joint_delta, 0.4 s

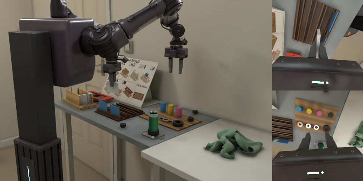R joints 133 39 -140 86 -72 33 128, 542 -319 271, 0 0 -100, 0 -100 0, 43. L joints 110 15 -113 100 -69 15 82, 453 23 176, 2 -1 -100, -100 4 -2, 7. Torso joints 815. Base. Camera -869 -960 570, 82 51 -25, 53 -85 0

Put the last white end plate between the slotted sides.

R500502499501501499499500 L519698460575496455596493 B500500500
